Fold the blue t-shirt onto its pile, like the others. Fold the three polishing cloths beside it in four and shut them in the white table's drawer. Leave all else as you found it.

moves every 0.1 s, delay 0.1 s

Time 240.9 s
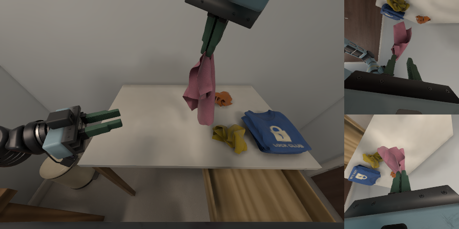C546 R518527323500591541418477552002e589499281 L465558303591506542458500591030e353551234 E500546

hold
hold
hold
hold
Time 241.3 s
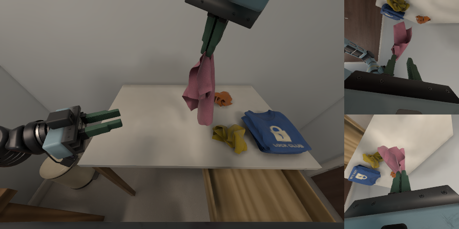C546 R518527323500591541418477552002e589499281 L465558303591506542458500591030e353551234 E500546

hold
hold
hold
hold
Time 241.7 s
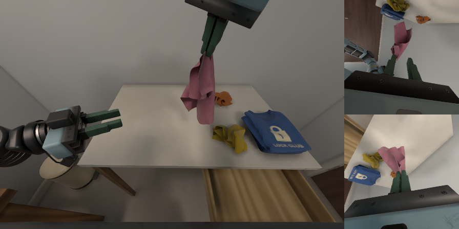C546 R518527323500591541418477552002e589499281 L465558303591506542458500591030e353551234 E500546

hold
hold
hold
hold
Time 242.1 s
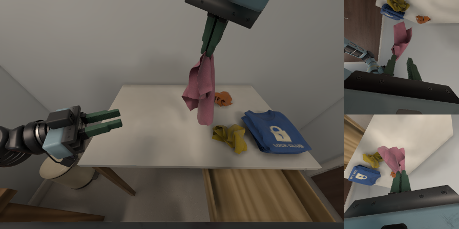C546 R518527323500591541418477552002e589499281 L465558303591506542458500591030e353551234 E500546

hold
hold
R500500500500498500500 L505499502500502500500
R500500500500495500500 L510499504500505500500
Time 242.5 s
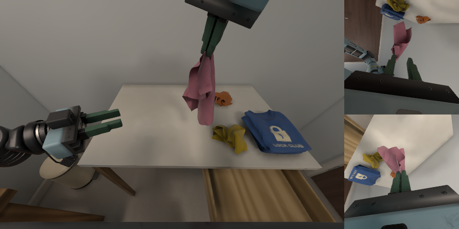C546 R518527323500591541418477552002e589499281 L465558303591506542458500591030e353551234 E500546

R500500501500491500500 L516498507500509500500
R500501501500488500500 L520496510500512500497e509515532
R500501500500488500500 L521496511501512500500e514518535
R500500500500488500500 L521496511500512500500e517519535
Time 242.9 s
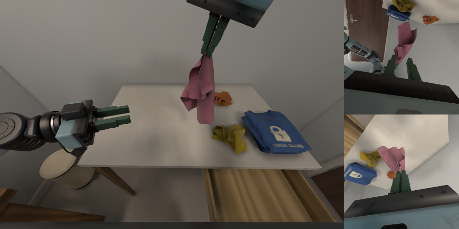C546 R517527323495591541412477541002e592500281 L472556306595507530470500595027e356555245 E500546

R500500500500487500500 L522495510500512500500e519518535
R500501500500487500500 L522497511500512500500e521517534
R500500500500488500500 L521497511500512500500
R500499500500488500500 L521496511500512500497
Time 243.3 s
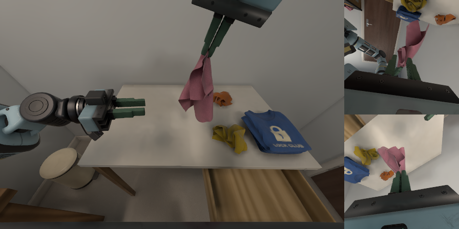C546 R518528323487591539406477524002e595503282 L481555311599507512488500599027e365563260 E500546

R500500500499488500500 L521496511500512500500
R500500500499488500500e505504499 L521496511500512500500e529514530
R500500500500490500500 L517497509500510500500
R500500500501493500500 L512498506500507500500
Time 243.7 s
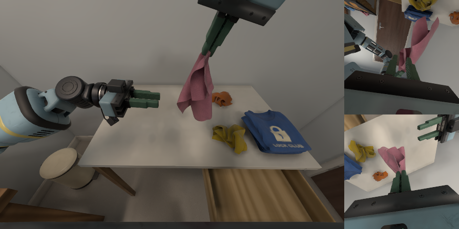C546 R517527323480592535403477506002e597506282 L491553316599507493507500600024e376569274 E500546

L506498502
hold
hold
hold
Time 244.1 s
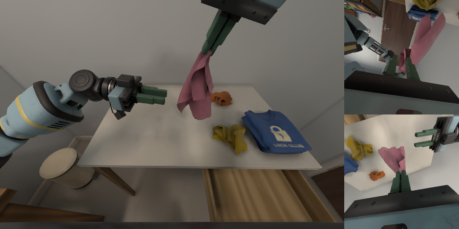C546 R517527323478591535403477499002e598506282 L494552317599507486514500599024e381570279 E500546

hold
hold
hold
hold
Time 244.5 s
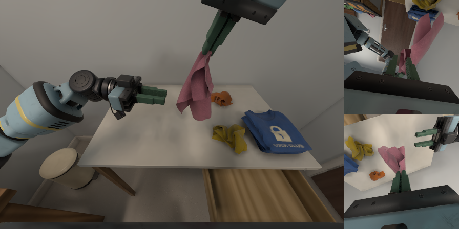C546 R517527323478591535403477500002e598506282 L494552317599507486514500599024e381570278 E500546

hold
hold
hold
hold
L504500500500499500500
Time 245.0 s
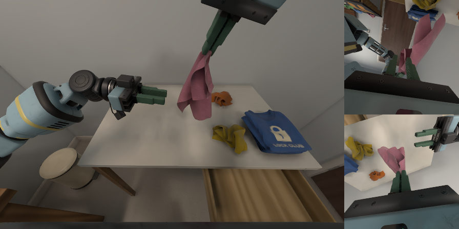C546 R517527323478591535403477500002e598506282 L494552317599507487514500599024e381570278 E500546

L509500499500498500500
L515500499500496500500
L519500499500494500497
L520500498500494500500
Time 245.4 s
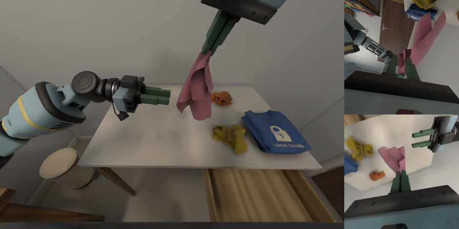C546 R517527323478591535403477500002e598506282 L498552317599507490510500599024e382570280 E500546

L520500499500494500500
L520500500
L520500500e512493511
L520501501e512493511
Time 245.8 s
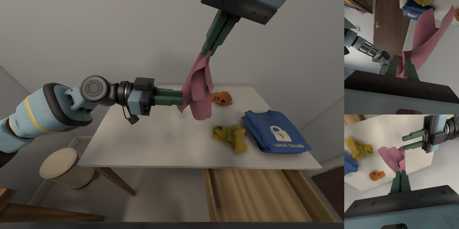C546 R517527323478591535403477500002e598506282 L507552316600507498502500600021e386567283 E500546

L519501501
L516501501
L511500500
L505500500
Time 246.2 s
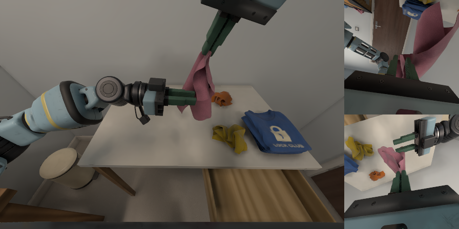C546 R517527323478591535403477500002e598506282 L515553317600507497503500600021e391565288 E500546

hold
L500500500
L500500500500500500479
hold
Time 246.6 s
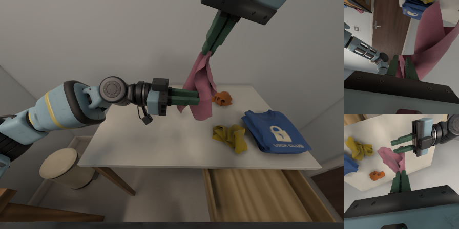C546 R517527323478591535403477500002e598506282 L517553317600507498502500600021e392565288 E500546

L501500500
hold
hold
hold
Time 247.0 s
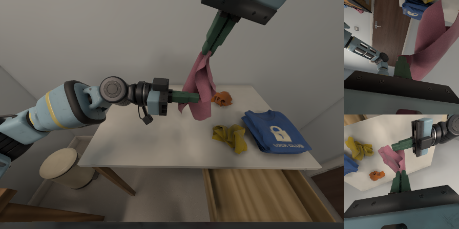C546 R517527323478591535403477500002e598506282 L517553317600507498502500600000e392565288 E500546

hold
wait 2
L499500500500500500510
L496500501500500500506
L492500501500499500509
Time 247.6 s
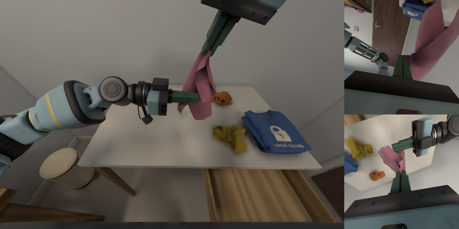C546 R517527323478591535403477500002e598506282 L516553317600507498502500600006e392565288 E500546

L487501501
L483501501500500500516
L481501501
L482501502500500500510
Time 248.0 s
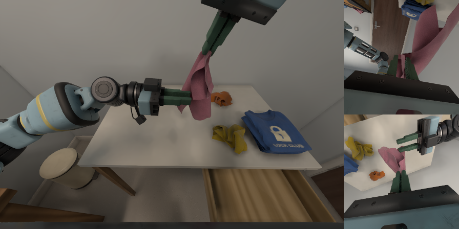C546 R517527323478591535403477500002e598506282 L510553317600507498502500600020e389567286 E500546

L486502501
L491501501
L496501500
hold
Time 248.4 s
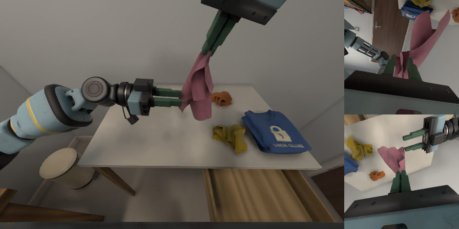C546 R517527323478591535403477500002e598506282 L505554318600507498502500600030e385569282 E500546

hold
hold
hold
hold
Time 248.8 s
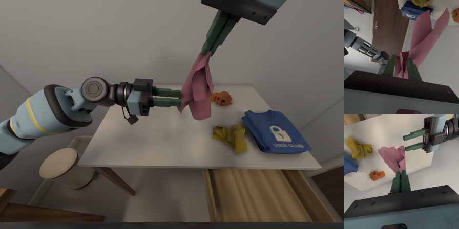C546 R517527323478591535403477500002e598506282 L505554318600507498502500600030e384569282 E500546

hold
hold
hold
hold
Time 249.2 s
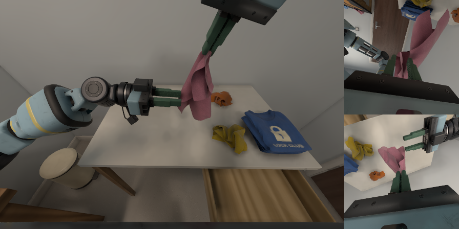C546 R517527323478591535403477500002e598506282 L505554318600507498502500600030e384569282 E500546

hold
hold
L500500500497501500500e500497501
L501500501494502500500
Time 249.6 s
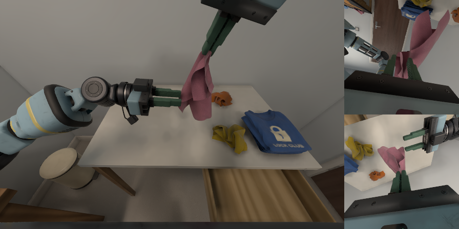C546 R517527323478591535403477500002e598506282 L505554318600507498502500600030e384569282 E500546

L503500502492503499500
L505500501490504499500
L507500501488504500500
L508499501489503500500
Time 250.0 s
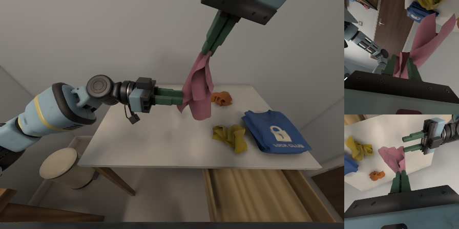C546 R517527323478591535403477500002e598506282 L506554318600506492507514599030e387569283 E500546

L511500500492502499500
L514500499495502499500
L516500499498501500500
L516499499e510494508
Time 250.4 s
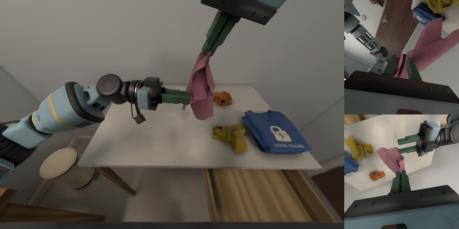C546 R517527323478591535403477500002e598506282 L512553318599504488511525596030e392570286 E500546

L513499499e508494506
L509499499e506497504
L505501499
hold
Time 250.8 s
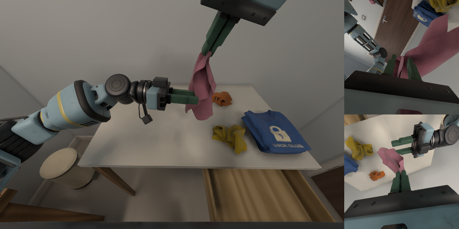C546 R517528323478591535403477500002e598506282 L517554318599504488511524596030e395569289 E500546

hold
L499499500500500500470
L500500500
hold
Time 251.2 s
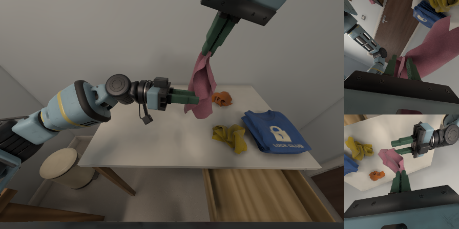C546 R517528323478591535403477500002e598506282 L517553318599504488510524596020e395569289 E500546

hold
hold
hold
hold
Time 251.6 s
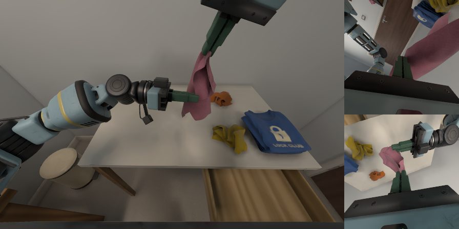C546 R517528323478591535403477500002e598506282 L517554318599504488510524596001e396569289 E500546

hold
hold
hold
hold
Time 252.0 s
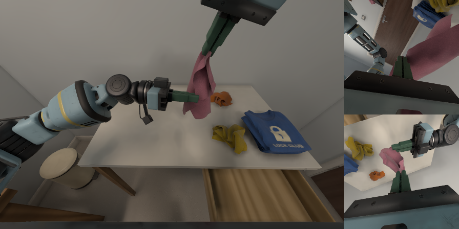C546 R517528323478591535403477500002e598506282 L517554318599504488510524596001e396569289 E500546

hold
hold
hold
hold
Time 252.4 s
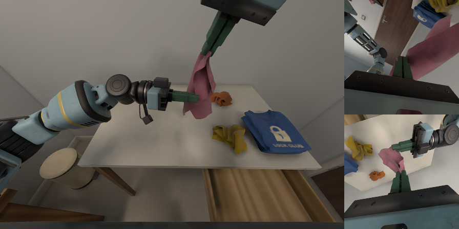C546 R517528323478591535403477500002e598506282 L517554318599504488510524596001e396569289 E500546

hold
hold
hold
hold
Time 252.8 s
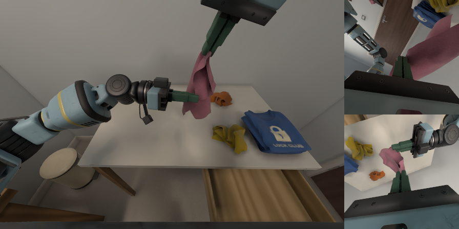C546 R517528323478591535403477500002e598506282 L517554318599504488510524596001e396569289 E500546

hold
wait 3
R499500500500498500500 L497498500502499502500
R499500500501497499500 L493496501505498505500
R498500499501496498500 L490495501507497508500
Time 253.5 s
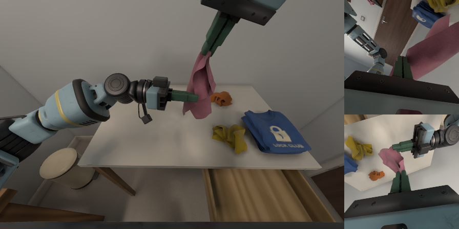C546 R517528323478591534403477498002e598507282 L516553318599507490509522597001e395568289 E500546

R496500499502495498500 L487494501509497510500
R495500500502495498500 L485492502510496511500
R495500500502495498500 L485491502510496512500
R495499500502494498500 L484490502509496512500e488461493
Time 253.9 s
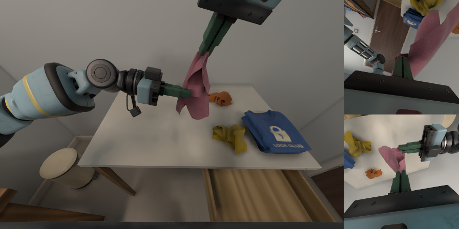C546 R516528323478591535402480490002e597506283 L510550319597522497501509600001e389555288 E500546

R495499500502494498500 L484489501509496511500
R494500500502495498500 L484489502510496511500
R493500500502495498500 L483489502510496511500
R493500500502494498500 L482488502509496512500
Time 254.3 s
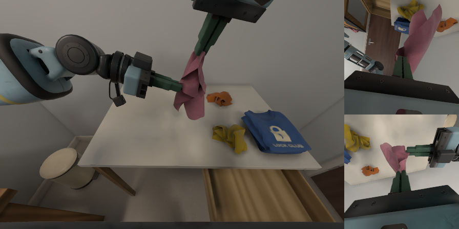C546 R513528323478591536403484481002e595506283 L503545320592539508494494600001e384540284 E500546

R493500500502494498500 L482487502507497513500
R492500500502495498500 L482486503505497514500
R491501500502495499500 L480485503503497514500e500473491
R490501500501494499500 L479484502502498515500
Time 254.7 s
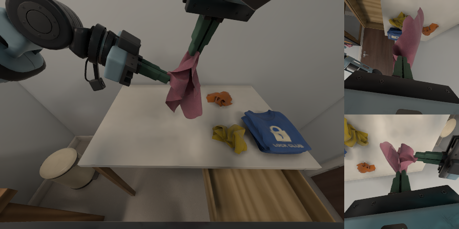C546 R510527323477590537405487473002e592506285 L495539321582555517491483598001e382529280 E500546

R489501500501494499500 L479482503502498515500
R488501500502494499500 L479481503502497515500
R488501500502494499500 L478481503502497515500
R487501500502494500500 L477480503502498515500
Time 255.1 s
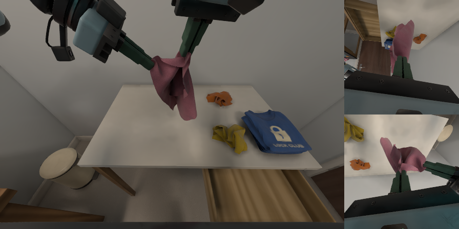C546 R505528323475590537408489463002e589506286 L485531322567571522491478597001e383518277 E500546

R487501500501495500500 L478480503502498514500e507478493
R490501500501496499500 L483484503502498511500
R493501500501497499500 L487488502502498508500
R496501501 L493494501e503498501
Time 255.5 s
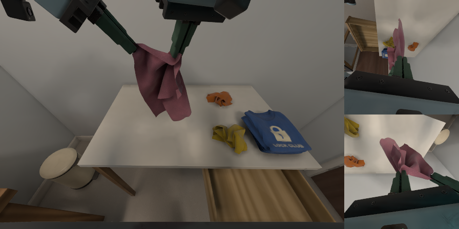C546 R500528323473589537410491457003e586506288 L476523323552582526493474596001e386509274 E500546

L498498500500500501500
hold
hold
hold
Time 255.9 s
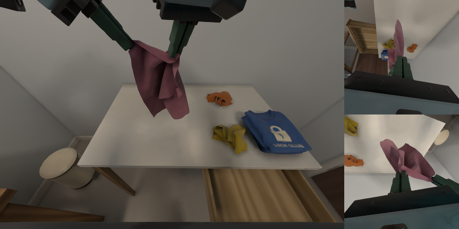C546 R499528323473589536411491456003e585506288 L475522323550583526493474596001e386509274 E500546

hold
hold
hold
R496502500500500500527
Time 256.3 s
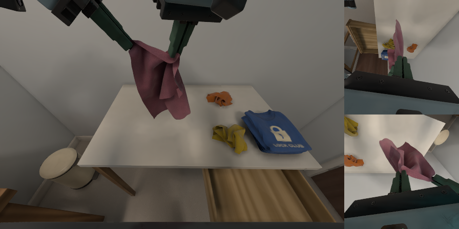C546 R499528323473589537411491456003e585506288 L475522323550583526493474596001e386509274 E500546

R493504500
R495503500
Re500497498
hold
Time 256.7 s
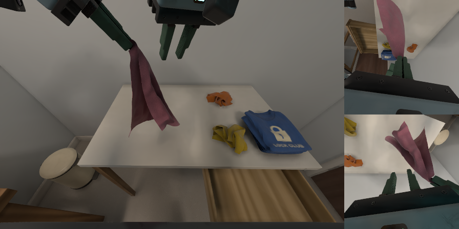C546 R497529323473589537411491456030e583507288 L475522323550583526493474596001e386509274 E500546

hold
hold
hold
R505500499501496501500 L499500501501499502500
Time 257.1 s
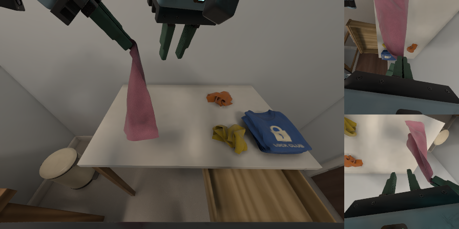C546 R497529323473589537411491456030e584506288 L475522323550583526493474596001e386509274 E500546

R511500499502492501500 L498499501501499504500e504499503
R518501499503488502500 L499498500502499506500
R521501498504485503500 L498498500502498508500e508496504
R522500496504484504500 L497497500503498509500
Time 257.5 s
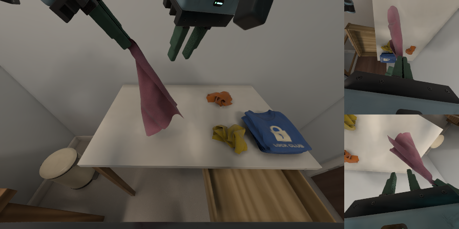C546 R503529322465587535418491443030e590509287 L474521323543585529493471595001e388508275 E500546

R521501495504483504500 L497498501502498508500e509495504
R519502495505483503500 L496498501502498508500e508498505
R517502496505484504500 L496498501502498508500e508497504
R515506495506486507500 L497498500502499507500
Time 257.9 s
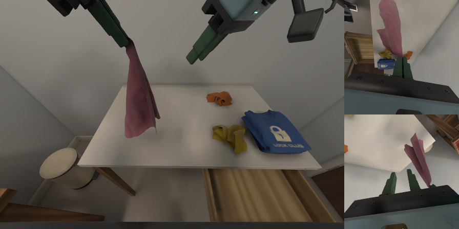C546 R512530320452582531436491424030e604518285 L473521323531589533494467594001e392506277 E500546

R514512494508488510500 L498498499502499506500
R514519492508489511500 L497499500501499505500
R513523492508489511500 L496498500501499505500
R512527492508488510500 L497498500501499505500
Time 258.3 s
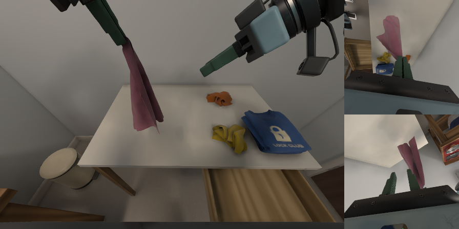C546 R518536317435570530452492412030e617531279 L471520323523591535496465593001e394504277 E500546

R510530491508488510500 L498499500501499505500
R508530491508489511500e523530473 L498499500501499505500
R505528492508490511500 L498499500501499505500
R502529493507494513500 L499499500501499504500
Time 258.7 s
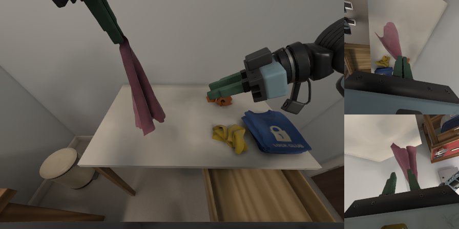C546 R522549314420554525469498405030e629546268 L470519323515592537497463593001e396502277 E500546

R501530493506498515500 L500499500501499504500
R500530493506501516500 L500499500501499504500
R499529493506503516500 L500499500501500503500
R496530493505504516500 L500500500500500503500
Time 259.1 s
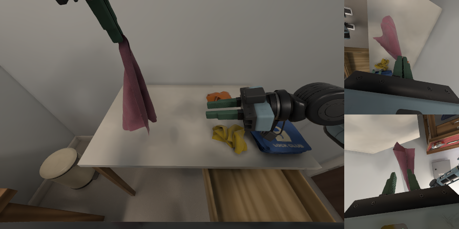C546 R522562310409532528471501404030e636557256 L470519323509592539498461592001e399500277 E500546

R494529494505503516500 L500500500500499503500
R495523496504502513500 L500500500501499503500
R497517498503502509500
R498509499502501505500 L500500500500500501500
